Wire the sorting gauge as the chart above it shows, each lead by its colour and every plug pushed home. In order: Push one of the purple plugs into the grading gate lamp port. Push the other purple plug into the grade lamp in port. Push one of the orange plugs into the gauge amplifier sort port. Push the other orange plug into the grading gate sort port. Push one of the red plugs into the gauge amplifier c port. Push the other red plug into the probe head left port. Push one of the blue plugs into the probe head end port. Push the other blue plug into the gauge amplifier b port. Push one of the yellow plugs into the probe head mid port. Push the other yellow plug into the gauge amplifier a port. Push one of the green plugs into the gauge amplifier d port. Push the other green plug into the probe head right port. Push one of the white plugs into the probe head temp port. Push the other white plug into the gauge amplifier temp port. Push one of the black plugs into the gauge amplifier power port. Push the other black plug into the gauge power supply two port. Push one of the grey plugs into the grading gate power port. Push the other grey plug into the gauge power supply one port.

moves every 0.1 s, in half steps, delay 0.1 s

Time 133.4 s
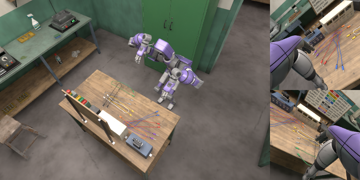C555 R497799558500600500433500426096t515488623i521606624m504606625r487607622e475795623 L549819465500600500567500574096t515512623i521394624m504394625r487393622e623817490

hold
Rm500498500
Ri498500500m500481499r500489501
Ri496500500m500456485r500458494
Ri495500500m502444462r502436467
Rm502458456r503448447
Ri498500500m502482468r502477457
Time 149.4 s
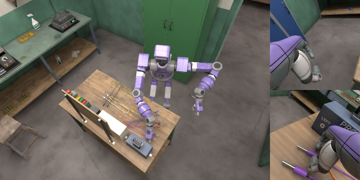C555 R509901389511599496464500407010t517528605i518563607m506543572r490540565e483842483 L617870439477597494476500597013t517473606i517433608m506457574r490459566e672805520

R500504500t500499501i499504501m500500502r500500502
R500504500
hold
R500504500
hold
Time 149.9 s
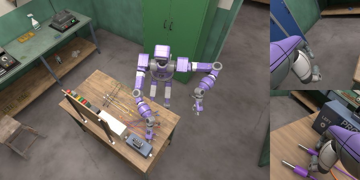C555 R509902389511599496464500407012t517528606i517566607m506543574r490540566e483843483 L617870439477597494476500597013t517473606i517433608m506457574r490459566e672805520

R500504500
R500504500
R500504500
R500504500
R500504500
R500500500
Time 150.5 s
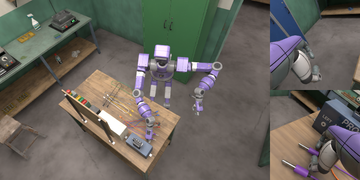C555 R509903389511599496464500407012t517528606i517566607m506543574r490540566e484843483 L617870439477597494476500597013t517473606i517433608m506457574r490459566e672805520

Rt500499500
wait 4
Rt500501500i500499500
Rt500505500i500495500
hold
Ri500495500
Rt500502500i500495500
Ri500495500
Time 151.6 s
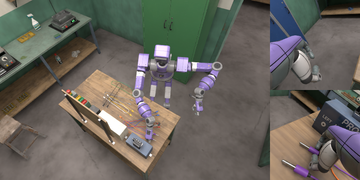C555 R509903389511599496464500407006t517531606i518562608m506543574r490540566e484843483 L617870439477597494476500597013t517473606i517433608m506457574r490459566e672805520

Rt500502500i500495500
Rt500500499i500498499
Rt501508496i501492495m500500498r500500498
Rt502516491i503486490m500500497r500500497
Rt503519490i504483489m500500497
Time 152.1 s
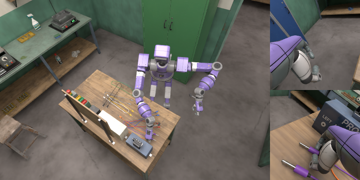C555 R509903389511599496464500407003t517532606i518558607m506543574r490540566e483843483 L617870439477597494476500597013t517473606i517433608m506457574r490459566e672805520

R500494500m500500497r500500497
R500486500t503518491i504482490m500500497r500500497
R498472501499502498500m500500497
R496458502i504482489m500500497r500500497
R493446503
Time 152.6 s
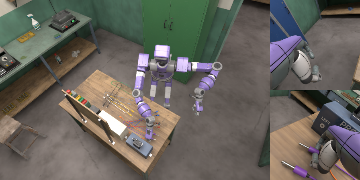C555 R509900389512599495464500407000t517535605i519557608m506543569r490540561e482842483 L617870439477597494476500597013t517473606i517433608m506457574r490459566e672805520

R493440503t503518489m500500497r500501497
R492444501
R496454502
R498472501i504482488m500501498r500501498
R498488501
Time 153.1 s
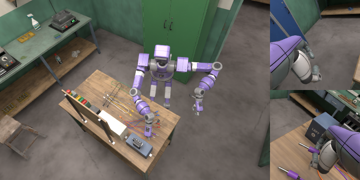C555 R507886389512599495463500407000t518535605i519557608m506543565r490541558e476838483 L617870439477597494476500597013t517473606i517433608m506457574r490459566e672805520

hold
R500500500
hold
R494484511498504496500
R486462523496508491500
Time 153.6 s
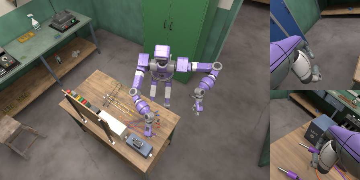C555 R507884390512599495463500407001t518535605i519557608m506544563r490542556e476837483 L617870439477597494476500597013t517473606i517433608m506457574r490459566e672805520

R475438539494514485500e434494528
R471422549491518480500e425490534
R466412554489520479500e425490539
R467414555489520479500e436492538
R469414555489520479500e442490538
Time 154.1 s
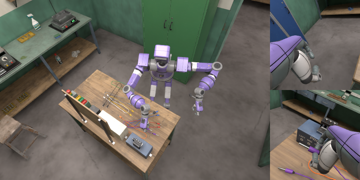C555 R501866401526595484450499413001t518535605i519557608m506544563r490542556e460836490 L617870439477597494476500597013t517473606i517433608m506457574r490459566e672805520

R468412553489518479500
R469414550489516481500
R471410549488514481500
R476408545488510481500
R476406541488508481500e464474528
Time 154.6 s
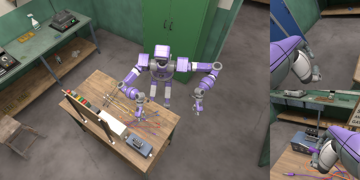C555 R493842414538587468437499422000t518535605i519557608m506544563r490542556e446833500 L617870439477597494476500597013t517473606i517433608m506457574r490459566e672805520

R475402539486504482500t502517491i504482487m500501499r500501500e469468524
R478404535487502484500e473472523
R480400535486500482500e475472522
R481404532486500482500
R478400531486504482500
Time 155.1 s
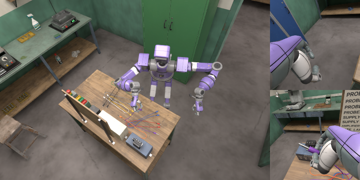C555 R488815423551574456435500424001t517535605i519557608m506545562r490543556e438826507 L617870439477597494476500597013t517473606i517433608m506457574r490459566e672805520

R480404530487508484500
R481400528485512485500
R480402524485518485500
R479400522485524485500
R480402519483528486500e505452487
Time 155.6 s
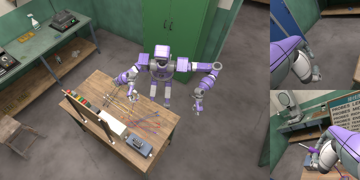C555 R482788430554559440426500432001t517535605i519557608m506545562r490543556e436818508 L617870439477597494476500597013t517473606i517433608m506457574r490459566e672805520

R482404519483530486500e509446485
R483404516482530488500
R484404513480530489500
R486400513480528489500
R486396513478524490500
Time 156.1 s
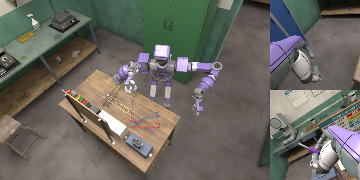C555 R478764434543543421412500452001t517535605i519557608m506545562r490543556e439805503 L617870439477597494476500597013t517473606i517433608m506457574r490459566e672805520

R490394511477520492500
R493396505477514492500e521444493
R497396503476508491500
R499396503476502491500
R500396500477500492500
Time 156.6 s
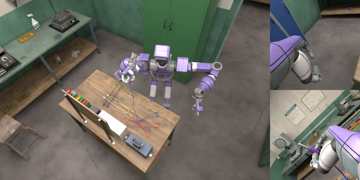C555 R475732435533520408406500467001t517535605i519557608m506545562r490543556e446789499 L617870439477597494476500597013t517473606i517433608m506457574r490459566e672805520

R500396500475500491500
R503396503472502490500e528454499
R506396504470502491500e529456501
R507396506467500490500e530458500
R509400507467500488500
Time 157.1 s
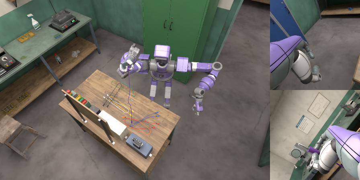C555 R476703436533496406406500467001t517535605i519557608m506545562r490543556e454776498 L617870439477597494476500597013t517473606i517433608m506457574r490459566e672805520

R511400510464500487500
R512416508467500488500
R509432507472500490500
R504462505482500494500t504517491i504481486
R501486502
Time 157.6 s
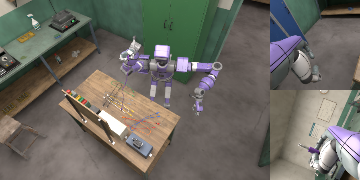C555 R478680438532467411406500466001t517535605i519557608m506545562r490543556e463768497 L617870439477597494476500597013t517473606i517433608m506457574r490459566e672805520

R500498500
hold
hold
hold
hold
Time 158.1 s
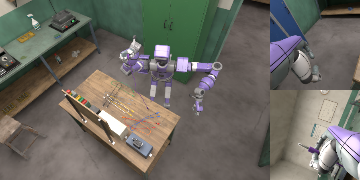C555 R478679438532466412406500466001t518535605i519557608m506545562r490543556e464767497 L617870439477597494476500597013t517473606i517433608m506457574r490459566e672805520

hold
hold
hold
hold
hold
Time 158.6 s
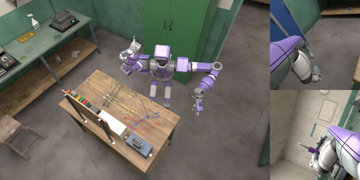C555 R478679438532466412406500466001t518535605i519557608m506545562r490543556e464767497 L617870439477597494476500597013t517473606i517433608m506457574r490459566e672805520

hold
hold
hold
hold
hold
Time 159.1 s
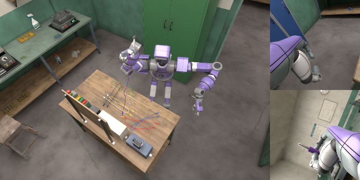C555 R478679438532466412406500466001t518535605i519557608m506545562r490543556e464767497 L617870439477597494476500597013t517473606i517433608m506457574r490459566e672805520

hold
hold
hold
hold
hold
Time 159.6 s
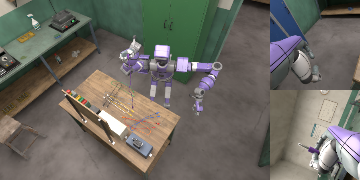C555 R478679438532466412406500466001t518535605i519557608m506545562r490543556e464767497 L617870439477597494476500597013t517473606i517433608m506457574r490459566e672805520

hold
hold
hold
hold
hold
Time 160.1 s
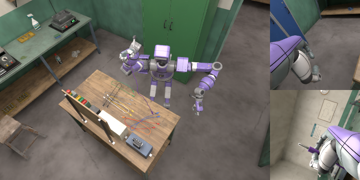C555 R478679438532466412406500466001t518535605i519557608m506545562r490543556e464767497 L617870439477597494476500597013t517473606i517433608m506457574r490459566e672805520

hold
hold
hold
hold
hold
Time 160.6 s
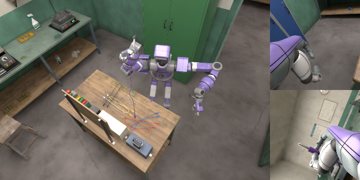C555 R478679438532466412406500466001t518535605i519557608m506545562r490543556e464767497 L617870439477597494476500597013t517473606i517433608m506457574r490459566e672805520

hold
hold
hold
hold
hold
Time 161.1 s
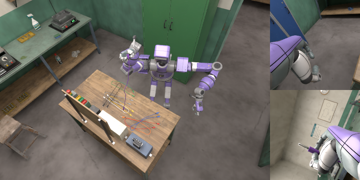C555 R478679438532466412406500466001t518535605i519557608m506545562r490543556e464767497 L617870439477597494476500597013t517473606i517433608m506457574r490459566e672805520

hold
hold
hold
hold
hold
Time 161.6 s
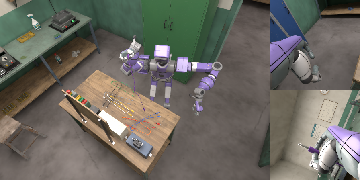C555 R478679438532466412406500466001t518535605i519557608m506545562r490543556e464767497 L617870439477597494476500597013t517473606i517433608m506457574r490459566e672805520

hold
hold
hold
hold
hold
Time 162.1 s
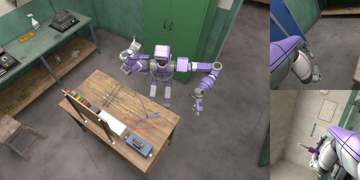C555 R478679438532466412406500466001t518535605i519557608m506545562r490543556e464767497 L617870439477597494476500597013t517473606i517433608m506457574r490459566e672805520

hold
hold
hold
hold
hold
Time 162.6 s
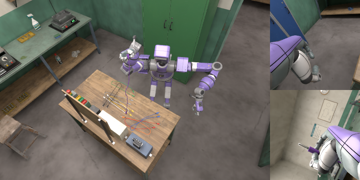C555 R478679438532466412406500466001t518535605i519557608m506545562r490543556e464767497 L617870439477597494476500597013t517473606i517433608m506457574r490459566e672805520

hold
hold
hold
hold
hold
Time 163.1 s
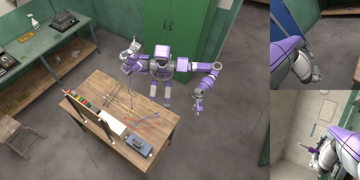C555 R478679438532466412406500466001t518535605i519557608m506545562r490543556e464767497 L617870439477597494476500597013t517473606i517433608m506457574r490459566e672805520

hold
hold
hold
Rt504517492
hold
